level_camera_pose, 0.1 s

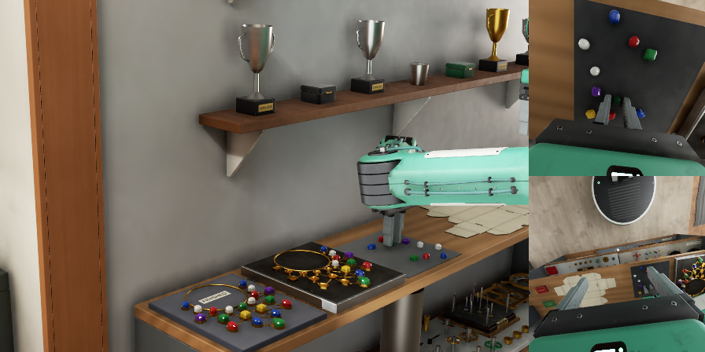R 588 359 1702, 0 100 0, -71 0 -71, 110. L 310 653 1790, 0 100 0, -71 0 -71, 22. Camera 671, 1 27 96, 100 -2 0
R647590675500600500429500429110 L578663698500600500429500429022

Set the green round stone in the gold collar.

R647590676500600500429500429110 L578664698500600500429500429000
